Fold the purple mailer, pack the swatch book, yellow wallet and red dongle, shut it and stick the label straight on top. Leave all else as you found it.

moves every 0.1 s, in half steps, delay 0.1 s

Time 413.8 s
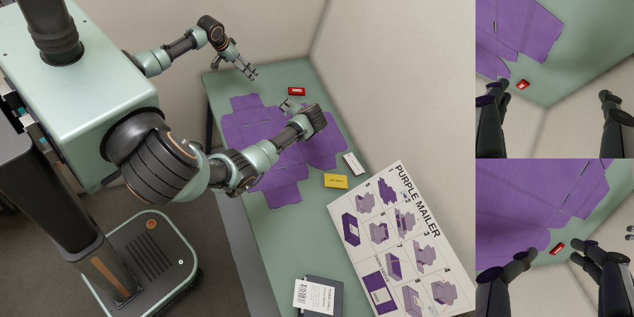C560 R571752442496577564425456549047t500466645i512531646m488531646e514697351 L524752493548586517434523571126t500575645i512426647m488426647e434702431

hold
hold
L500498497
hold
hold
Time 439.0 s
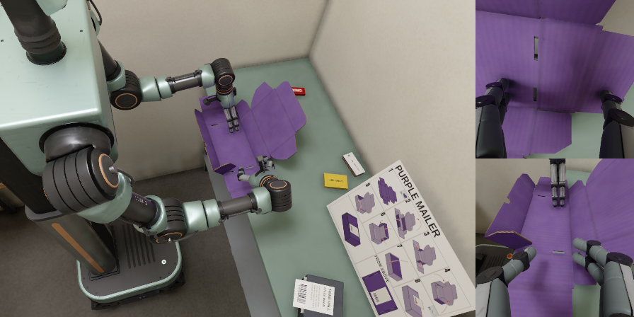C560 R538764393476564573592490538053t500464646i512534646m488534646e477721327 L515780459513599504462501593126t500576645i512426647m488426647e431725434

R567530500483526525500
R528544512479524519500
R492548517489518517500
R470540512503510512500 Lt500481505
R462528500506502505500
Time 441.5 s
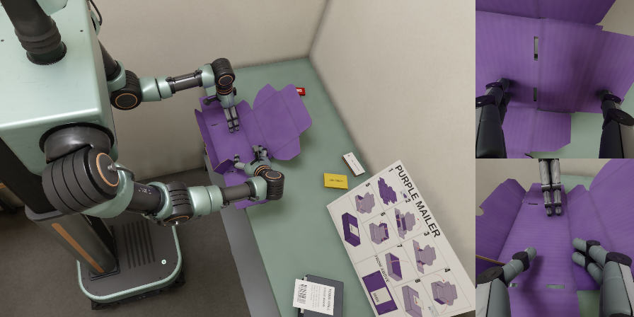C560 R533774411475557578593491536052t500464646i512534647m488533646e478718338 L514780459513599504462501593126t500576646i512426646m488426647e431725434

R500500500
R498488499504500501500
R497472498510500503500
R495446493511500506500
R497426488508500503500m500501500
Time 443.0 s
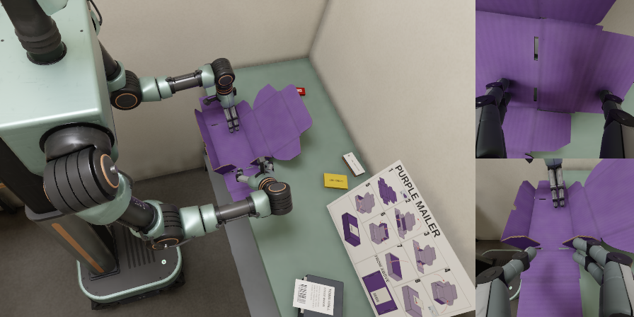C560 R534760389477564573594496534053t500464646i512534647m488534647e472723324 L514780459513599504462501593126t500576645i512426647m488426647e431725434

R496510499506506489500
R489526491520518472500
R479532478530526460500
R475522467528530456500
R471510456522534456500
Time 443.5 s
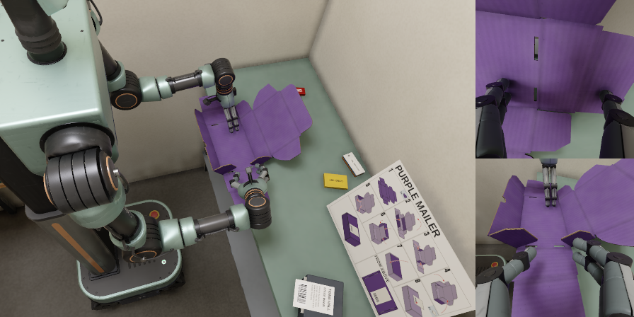C560 R532764386500554584594472518053t500464646i512534647m488534647e459727317 L514780459513599504462501593126t500576645i512426647m488426647e431725434

R470498448518536458500
R469492439513536462500
R468490431509536466500
R472508432504530475500 Lt500480506
R474544436501520486500
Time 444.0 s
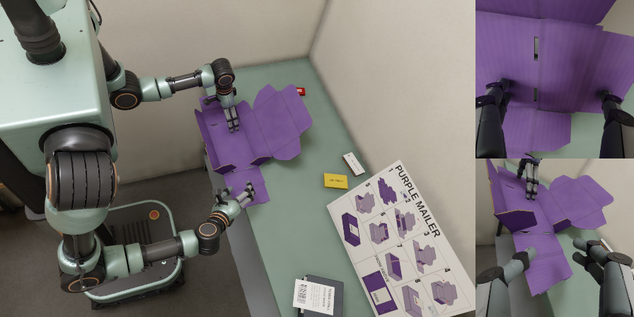C560 R524763370544536582579440485053t500464646i512534647m488534647e428724299 L514780459513599504462501593126t500576645i512426647m488426647e431725434

R486572453
R499582476
R512572494
R525550507 Li500536506
R536526513
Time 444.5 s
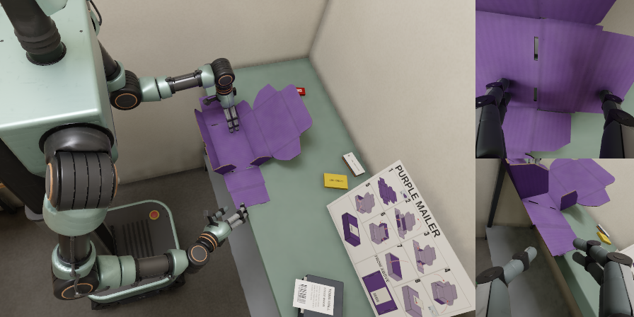C560 R523780360550534580575437480053t500464646i512534647m488534647e426722295 L514780459513599504462501593126t500576645i512426647m488426647e431725434

R548508517
R546492519501502506500
R534478515504506514500
R520470511509510520500 Li500536507
R510466510511510524500
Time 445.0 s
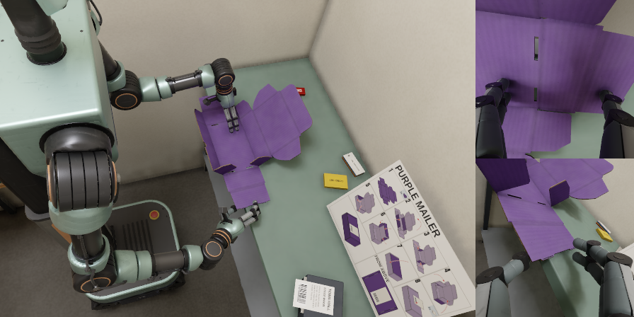C560 R532780364550535580577441477053t500464646i512534647m488534647e435725299 L514780459513599504462501593126t500576645i512426646m488426647e431725434

R503466512513512528500
R500470516513512531500
R501474518513510531500
R501472524513510531500t500501500
R502470532512506533500
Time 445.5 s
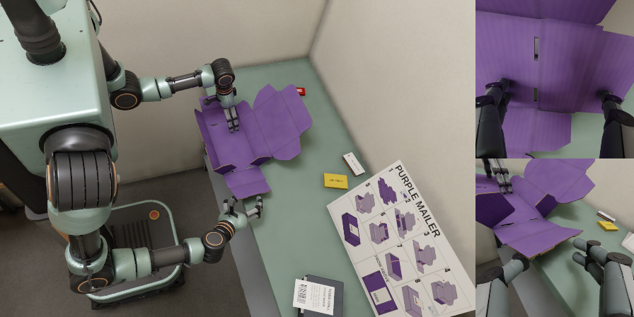C560 R533771367548538579587469462053t500464646i512534647m488534647e433725298 L514780459513599504462501593126t500576645i512426646m488426647e431725434

R502466540509502533500
R503464548508500532500
R500468554506498531500 Li500536508
R500472561503496525500
R498474567501498518500
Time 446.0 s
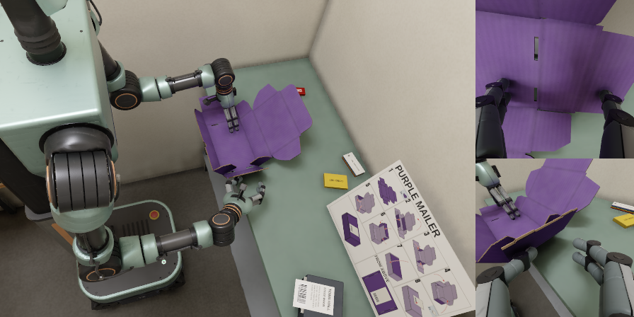C560 R533764376538544582592496460052t500465646i512534647m488534647e436726305 L514780459513599504462501593126t500576645i512426646m488426647e431725434

R496480569500496513500t500499500
R495488567499490507500
R495496555499486504500 Li500536507
R495500542500486503500
R498490524500490500500t500498500
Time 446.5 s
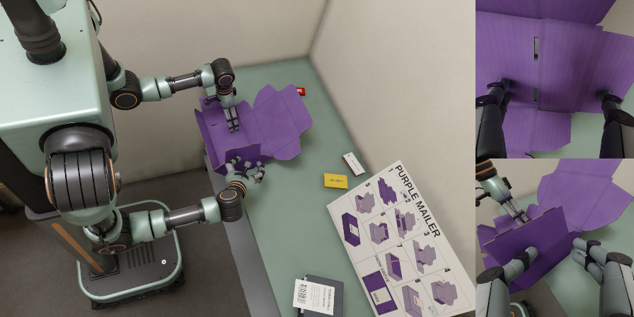C560 R531759394526547584594506468052t500466645i512534647m488534647e440728321 L514780459513599504462501593126t500576645i512426647m488426647e431725434

R500472510
R503448500
R504428495499500502500 Lt500481506i500536506
R502434497
R503466500
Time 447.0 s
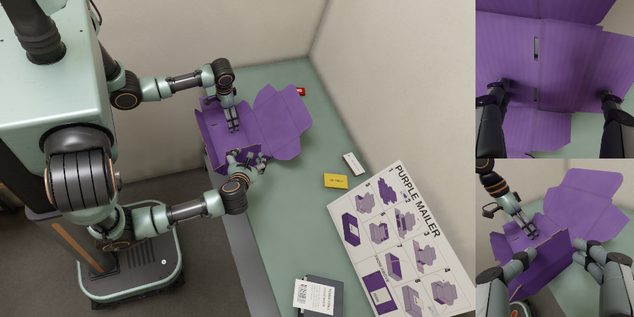C560 R531746395523547585595506471053t500464645i512534647m488534647e442728323 L514780459513599504462502593126t500576645i512426647m488426647e431725434

hold
Rt500501500
Li500535506
hold
R502504507497492498500t500505500i500495500m500495500 L478534498
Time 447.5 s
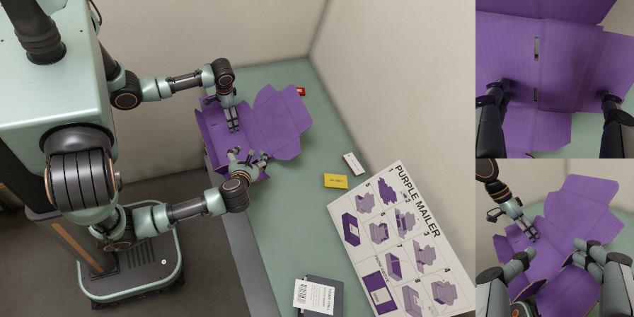C560 R531744394523547585595506471053t500464645i512534647m488534647e443728323 L514780459513599504462502593126t500576645i512426647m488426647e431725434

R503512515484468488500 L480508502
R504516521472446480500t500505500i500495500m500495500 L483484515501504506500t500482506
R503510518471438479500t500504499i500497499m500496499 L496480543496506502500t500489503i500527504
R500502510473436479500t500501500i500499500m500498500 L508482567491508498500t500505498i500506501
R497494498475432480500t500505499i500495499m500495499 L511484573488510496500t500514495i500477497
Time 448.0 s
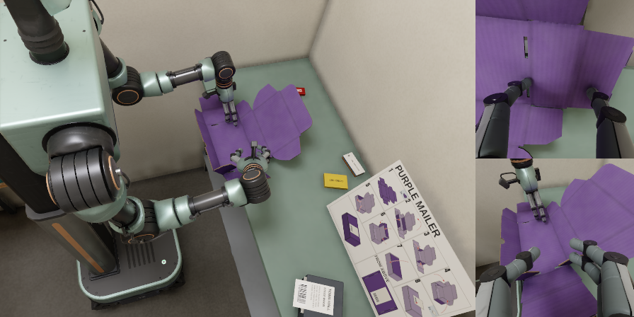C560 R532747398498561579599490510041t500470645i512529646m488528647e456727328 L514777464511599501465503594099t500558651i512458653m488426647e431725438

R496490492481440485500t500500501i500499500m500499500 L510494562491508495500t500515495i500470495
R498490493489464491500 L506512538494506498500i500475494
Rm500502500 L503522512497502498500
L500514500t500502499i500494498
L498502493
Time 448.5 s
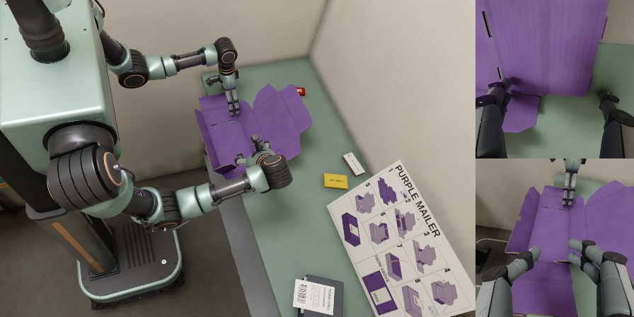C560 R531746397479570568589485544040t500471646i512527646m488527646e469722334 L516779476513599493470510595126t500574646i512428647m488426647e433722452

L503500477498502496500
L510498462496502492500
L512496453496502489500
L510496452496502489500
R497500498 L512496453496502489500t500498501
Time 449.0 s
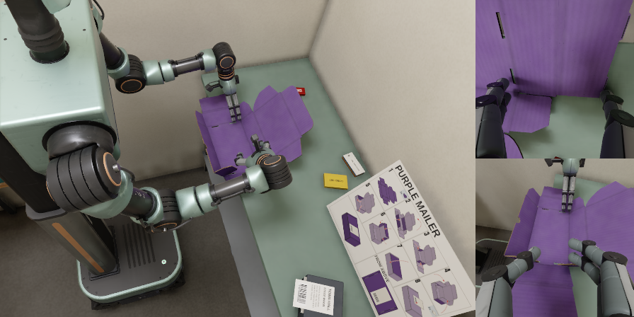C560 R531746397479570568589485544040t500470646i512528646m488528646e469722334 L518778468519598491472514595126t500577645i512426647m488426647e432723448

L511496455496502489500
L511496455496502489500
L511496455496502489500t500497502
L511496455496502489500t500496502
L511496455495502491500
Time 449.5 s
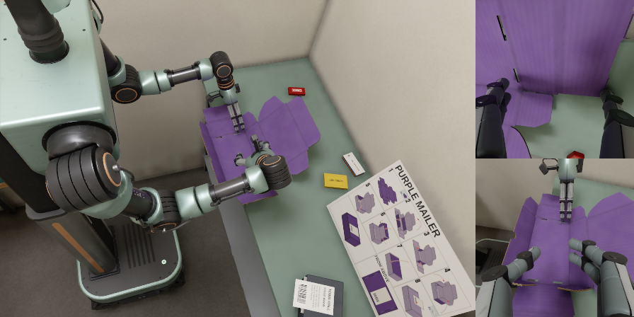C560 R531746397479570568589485544040t500470646i512528646m488528646e469723334 L522777456528595488475519595126t500577645i512426647m488426647e429725440

L509498456495502491500
L508498461496502492500t500496501
L506498477497500495500
L502496494499500502500
L502486504499500514500
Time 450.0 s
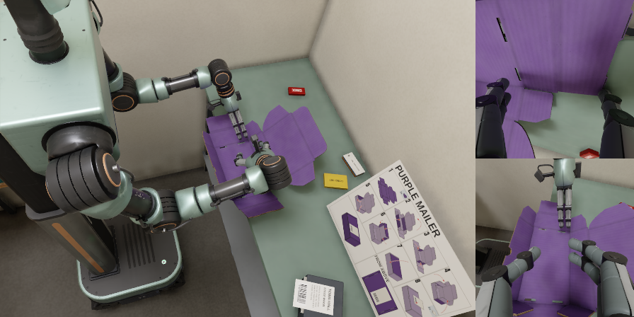C560 R531746397479570568589485544040t500470646i512528646m488528646e469723334 L524776447534593486478523595126t500575646i512426647m488426647e428726432

L503470510500498523500t500499500
L504454511500498526500t500502500
L502442507501498521500t500502499
L502420504500500513500
L495422496493492505500t500501500
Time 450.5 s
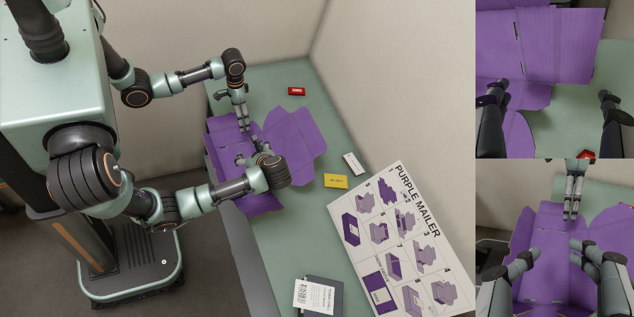C560 R531746397479570568589485544040t500470646i512528646m488528646e469723334 L525767449517597486473518594126t500574646i512426647m488426647e439722434

L488462480476470504500t500501500
L481500467461448507500
L477516461453440511500
L476514460451440517500
L474508459449440523500
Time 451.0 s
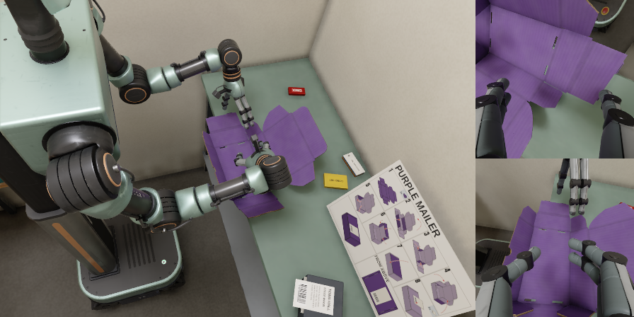C560 R531746397479570568589485544040t500470646i512528646m488528646e469723334 L521760441519592465439539569126t500575646i512426647m488426647e437723438

L470500461449442526500
L470494464448444530500
R498498499 L469488465447446534500
L468484469446446539500
L472482475453456537500
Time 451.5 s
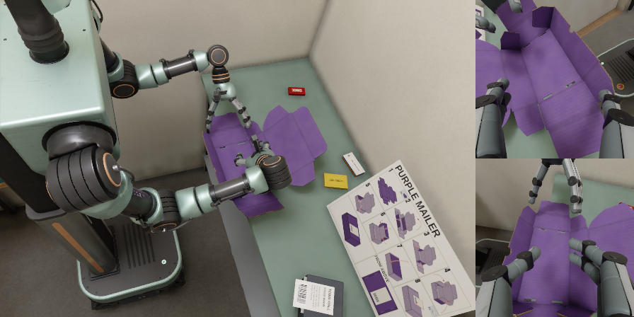C560 R531746397479570568589485544040t500470646i512528646m488528646e469723334 L514759431522573435406535507126t500575646i512426647m488426647e427725445

L484488485471474523500
hold
hold
L498498499
hold
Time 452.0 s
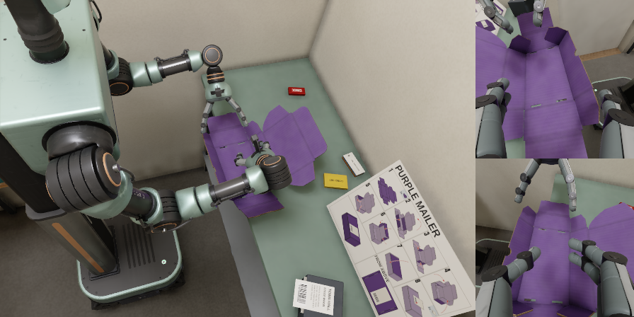C560 R531746397479570568589485544040t500470646i512528646m488528646e469722334 L511757428524564427403520487126t500575646i512426647m488426647e422725447

hold
R495498496
R495496496
hold
hold
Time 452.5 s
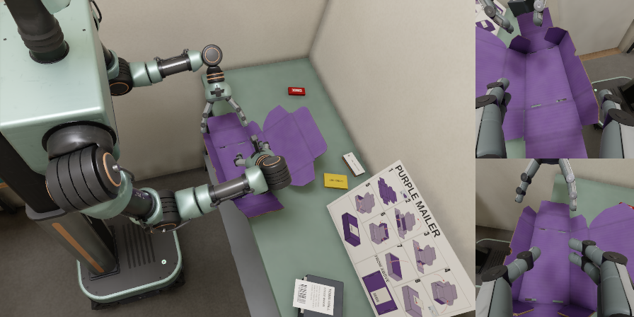C560 R531746396479570568589485544040t500470646i512528646m488528646e469723333 L511756428523564427403521487126t500575646i512426647m488426647e421725447

hold
R498534499497498500500 Lt500492500i500508500m500508500
R500570497496498499500 Lt500488500i500512500m500512500
R498588496496498499500 Lt500489500m500511500
R501586496494498498500 L494502498t500491499i500509499m500511499
R501580496494498498500 L467524489499496502500t500493500i500510500m500511500
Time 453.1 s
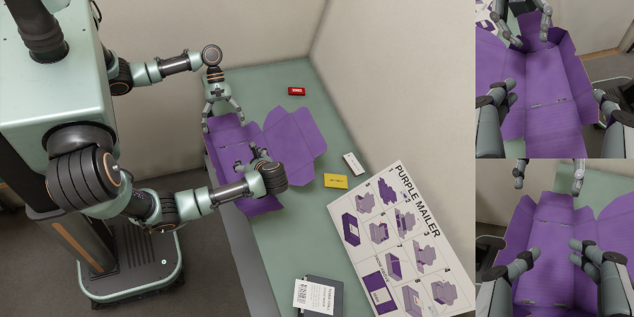C560 R531758396478572566588486545040t500470646i512528646m488528646e468723333 L511757428523564427403521487110t500564646i512437647m488437647e421725447

R500574497497498498500 L443546485499494502500t500494500i500511500m500511500
R497560498498498499500 L443558498t500494500i500511500m500512500
R498548499 L462560516500498500500t500493500i500511500m500512500
R501542498498500499500 L507562523t500493500i500511500m500512500
R501536498 L547554522t500492500i500511500m500512500
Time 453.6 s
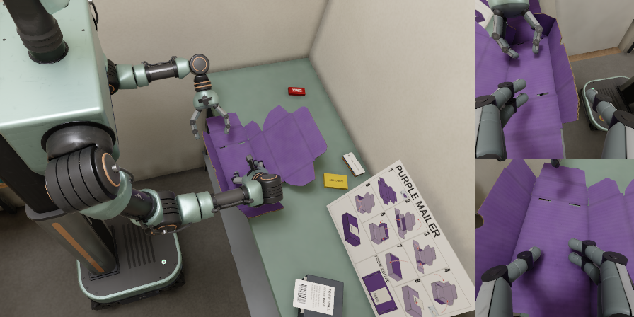C560 R531777396477574563587486547040t500470646i512528646m488528646e470722333 L501768428525564427403520484084t500554646i512452647m488454647e410726447

R500530497t500501500 L560526517t500492500i500510500m500505500
L556496516t500503500i500505500m500505500
L553480507t500502500i500500499m500501500
Rt500504500i500497500m500496500 L552478493t500494500i500504499m500506499
Rt500509499i500493499m500493499 L546480475t500480499i500512498m500513498
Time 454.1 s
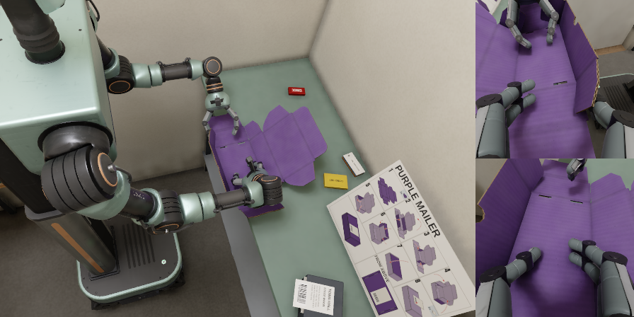C560 R531779396476573563587487548040t500471645i512528646m488528646e472722333 L513773432525564427403520484071t500552646i512463647m488464647e425724448

Rt500513497i500490498m500490498 L540484460t500470495i500519496m500520495
L527496447t500474495i500519496m500517496
Rt500510498i500497499m500492499 L512506440t500500501i500492502m500490502
Rt500500501i500502501m500497502 L494514444t500511503
Rt500489503i500509502m500506504 L479518450t500515504
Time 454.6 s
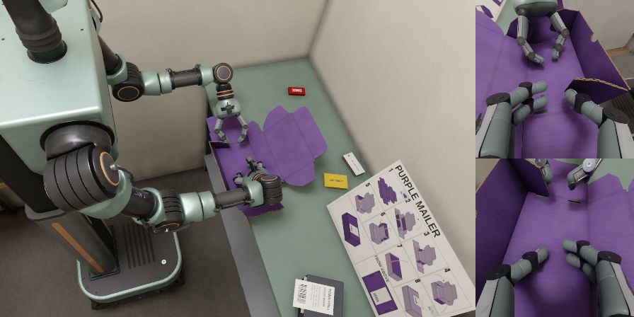C560 R532779397478573564587484547021t500482642i512518645m488522643e471722333 L521771422525564427403520484026t500524643i512480644m488481644e431725440

Rt500487504i500509502m500508505 L477516464t500511502
Rt500485503m500509504 L483510479t500508501i500498500
Rt500485503m500509504 L492506491t500505500
Rt500483504m500510504 L492504497
Rt500483504m500511504 L494504498t500503500
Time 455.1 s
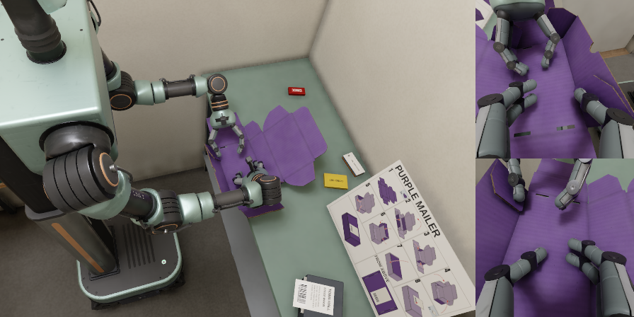C560 R532779397479573565587483547029t500479643i512527647m488523645e471722333 L517774414525564427403520484055t500538646i512466647m488466647e427726433

Rt500482504m500513504 L494500501t500503500
Rt500481504m500514504 L502486514t500503500
Rt500480504m500515504 L511470532
Rt500479504m500516504 L518458555500498503500t500501500
Rt500478503 L521458573499496504500t500499500
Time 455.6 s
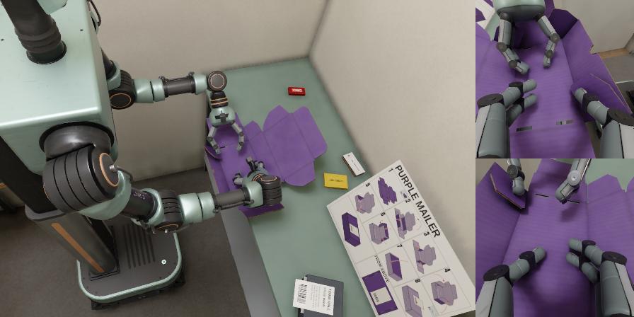C560 R532779396479573565587484547032t500477644i512527647m488524646e471722333 L517771416525564428403520484056t500539646i512466647m488466647e427726436

Rt500477503m500514502 L527468585495492509500t500497500
Rt500477503 L536480590494488513500
Rt500476503m500508501 L553494588494482521500t500497500
Rt500476503m500499500 L566506578492478527500
Rt500476503m500491498 L564520558495476529500
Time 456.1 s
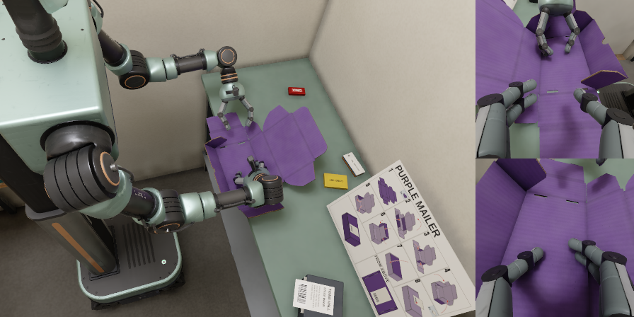C560 R533779397478573564587485547041t500474644i512527647m488538649e472722333 L524765436525564428403511476054t500537646i512466647m488466647e437720453

Rt500476503m500489498 L551532538500474528500
Rm500489497 L525540507500478526500
Rm500491498 L500542484498482519500
Rm500493498 L476534473495490509500
L463520476493498499500
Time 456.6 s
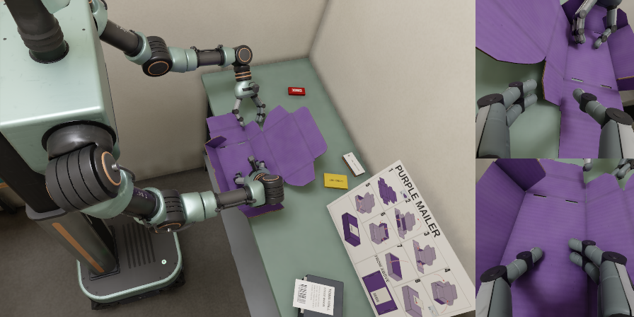C560 R533779397478573564587486547037t500473644i512527647m488528646e472722333 L536773446524567430412485456053t500536646i512466647m488466647e452711457

L457508481496504492500
Rm500500501 L458502489502508488500
Rm500503501 L462502490503512487500
L470500489503512487500
Rm500504501 L477500487506514487500
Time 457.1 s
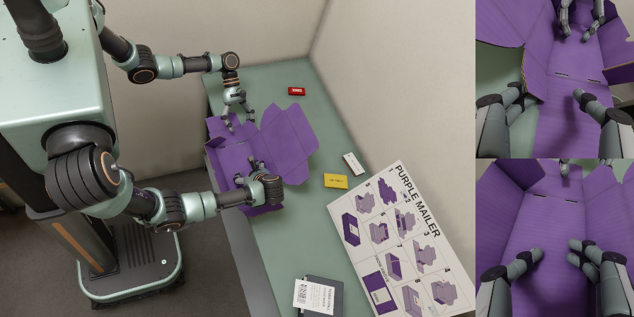C560 R533779397478573564587486547036t500473644i512527647m488524645e472722333 L526776443525564428410488458054t500536646i512464647m488466647e440718454

Rt500477504 L483500486507514485500i500503499
Rm500504502 L486496476505514484500i500504499
L489494463504512485500i500504499
R486528489t500478503 L497490452503510490500i500504500
L511488445503508492500i500504500
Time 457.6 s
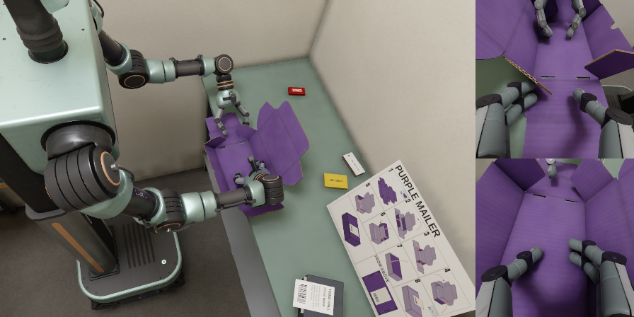C560 R533779397478573564587486547038t500473645i512527647m488528647e472722333 L521776437526564428405504470053t500536646i512465646m488466647e434722451

L525486443
Rm500501500 L534488445
L539492452
L536498457i500499501
L531504471i500498500
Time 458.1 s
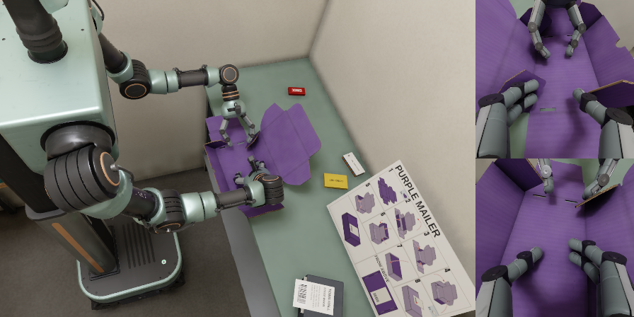C560 R533779397478573564587486547038t500473645i512527647m488528647e472722333 L527773423525564428404508473051t500536646i512469646m488466646e438722442

Rt500479503 L522510485i500498500
L514508496i500498500
Lm500498500
Rm500501499
L500498497
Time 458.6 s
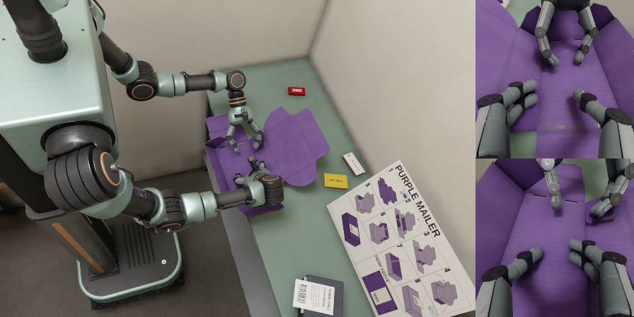C560 R533779397478573564587486547038t500473645i512527647m488528647e472722333 L532775419525564428404508474052t500536646i512466646m488467646e443720440

Rm500500499 L498486499m500497500
Rt500479502m500499500 L494468501
L492442504
L489422507m500498501
Rt500480503 L476438527499500502500m500499500
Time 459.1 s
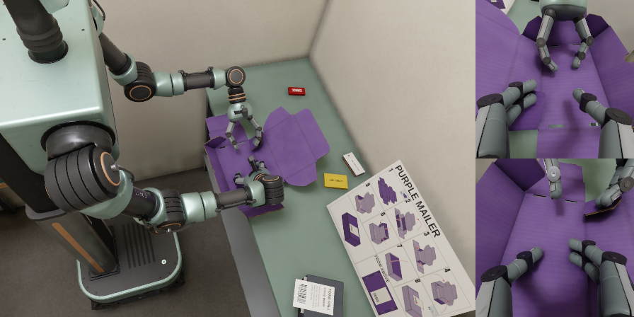C560 R533779397477573564587486547038t500473644i512527647m488528646e472722333 L531768420525564428404508473053t500536646i512466646m488465646e441721439

L462464551498498503500m500501500
L449490574498496506500
Rm500499501 L448502581498496506500
L464506555
L487502520
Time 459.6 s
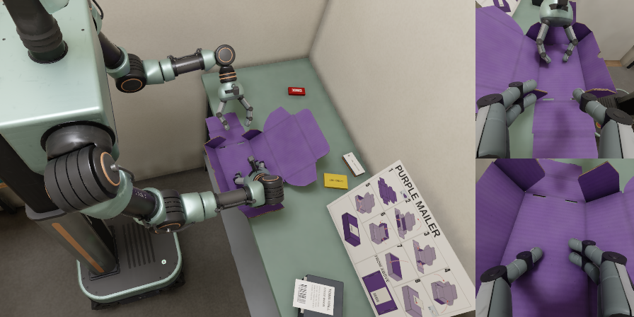C560 R533779397478573564587486547038t500473644i512527647m488528646e472722333 L521759435525565428404504471053t500536646i512466646m488465646e431723451

hold
hold
hold
Rt500481503
L501500498
L504502498
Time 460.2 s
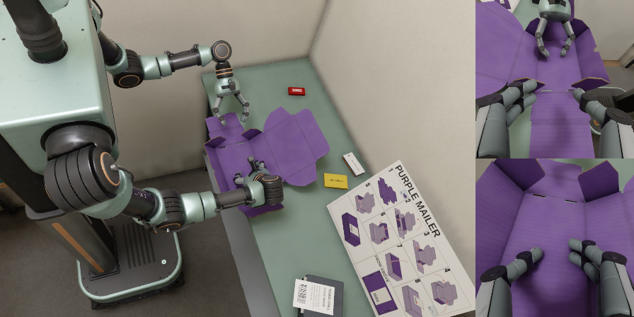C560 R533779397478573564587485546038t500473644i512527647m488528647e472722333 L519760437525564428404504471053t500536646i512466646m488465646e430722453

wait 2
L501498498
hold
Lt500503500i500497501m500498501
Rt500482504 Lt500519501i500481502m500482502
Lt500543495i500460497m500461497
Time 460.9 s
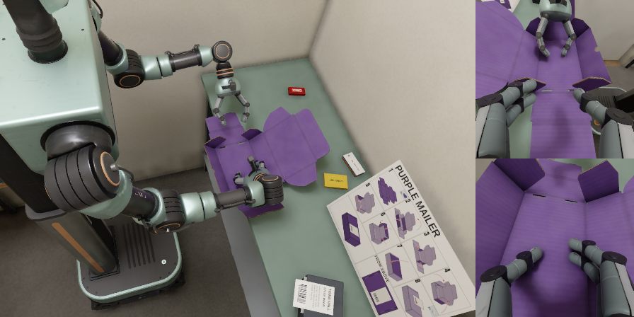C560 R533779397478573564587485546038t500473644i512527647m488528647e472722333 L520760437525564428404504471056t500537646i512464647m488464647e430722453

Lt500555485i500446488m500445487
Rm500499500 Lt500546480i500451481m500451481
Lt500527484i500468483m500468483
Rt500481503m500499499 Lt500513490
hold
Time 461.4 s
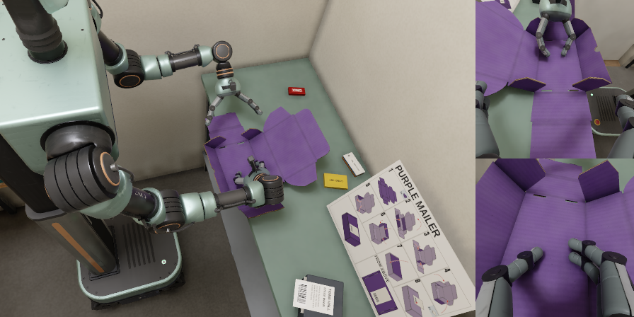C560 R533779397478573564587486547037t500474645i512527647m488528647e472722333 L520760437525564428404504471126t500595632i512401631m488401631e430722453

hold
L492526488487492497500
L483552479472484493500
L477564474468480492500
L481560472469480491500
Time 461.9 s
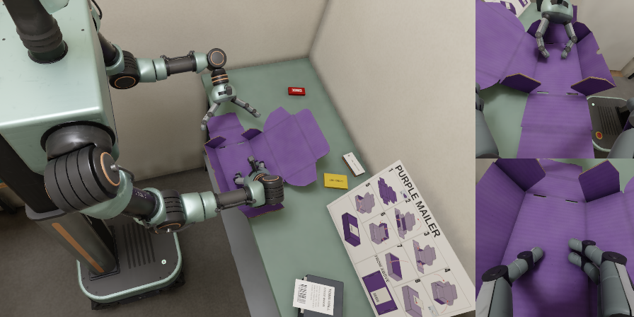C560 R533779397477573564587486547037t500474645i512527647m488527646e472722333 L518767435532554422407503463126t500602625i512398629m488398629e426723452

L488550467475480493500
L494540462481480495500
L504522460490482497500
L514508460496486499500
Rm500501501 L527500478499490502500
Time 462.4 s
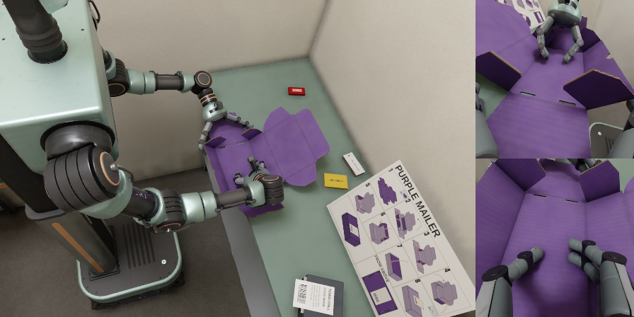C560 R533779397477573564587486547036t500474645i512527647m488527646e472721333 L516777425549537421415499447126t500602625i512398629m488398629e419726446

L535502497498496506500
Rt500480502 L539502508498500506500
L538502507496502505500
L528502500498508503500t500499501
L519500492500514503500
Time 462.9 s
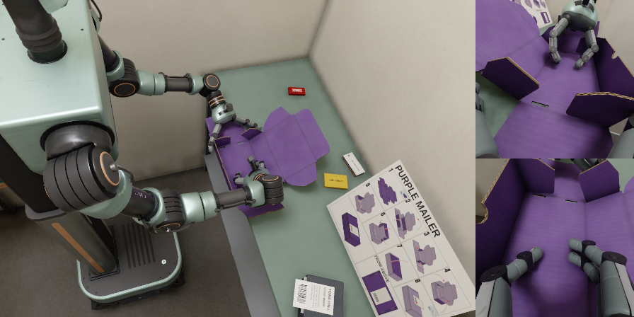C560 R533779397478573564587485547037t500473644i512527647m488527646e472722333 L525778425548537420416494447126t500603625i512398629m488398629e428725445

L513500487502518501500
L511498483500520500500
L510498475500522500500t500498501
L508498471501520498500
L509498476501512498500
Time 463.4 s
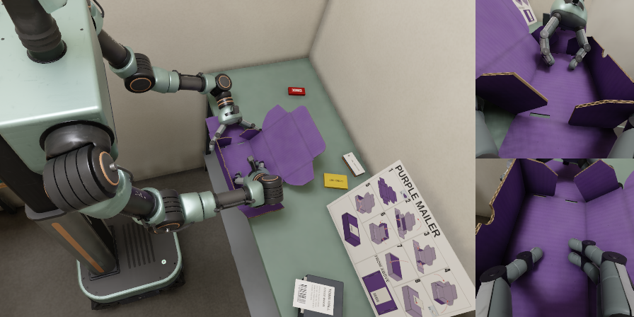C560 R533779397478574564587485547037t500473644i512527647m488527646e472722333 L526778422533537413408493462126t500602625i512396627m488398629e440720447

Rt500481504m500502501 Li500502502
L506498487i500503502
L506498487502500501500
Li500503502
Rm500502501
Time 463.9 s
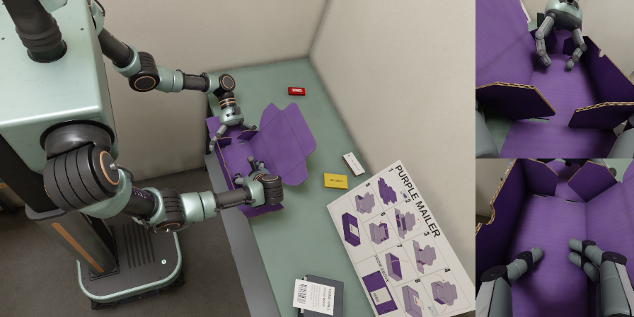C560 R533779397478574564587485547037t500473644i512527647m488527647e472722333 L526778421529537412406493466126t500601626i512399629m488398629e444719447

Li500501501m500502501
L500496484m500511507
Rm500503500 L491494483501500498500m500513508
L485492480501502498500i500501500m500512508
L485490480i500501500m500510506
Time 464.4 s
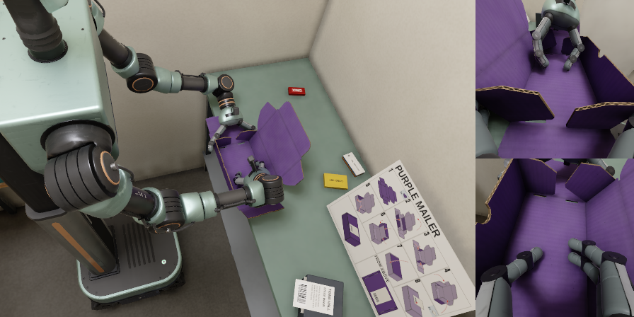C560 R533779397478574564587486547037t500473644i512527647m488527646e472722333 L525777420529537412406495466126t500601626i512399629m488408635e442720447

L488492483502502501500
L492494488i500498499m500503502
L495496493t500496504i500503502m500504502
Rm500500501 L497496495i500504503
L497494498i500506504
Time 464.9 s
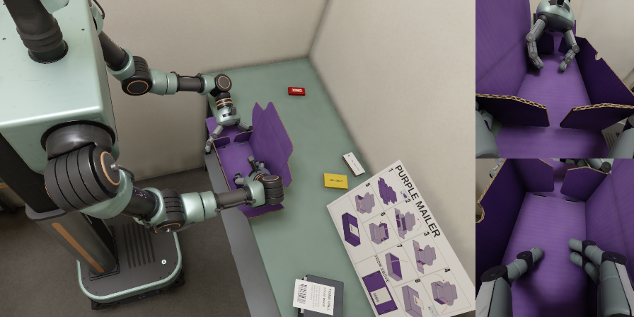C560 R533779396477574564587486547038t500473644i512527647m488529647e472722333 L523776419529537412406494467126t500600627i512401631m488413638e438722445

L497494498t500498501
L497494500t500499500i500502502
Lm500504502
Rm500500499 L497496500
L496496502t500499501i500503502m500504503
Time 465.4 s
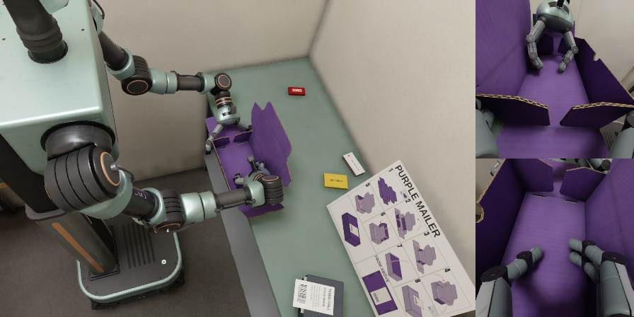C560 R533779396478574564587485547038t500473645i512527647m488529647e472722333 L522775419528537412406494467126t500598628i512403633m488415639e438721446

Rt500482503 L498496503
L498498503
L496498505t500499501i500502501m500505502
L495496503t500499502
Rm500500501 L495496503t500497503i500502501
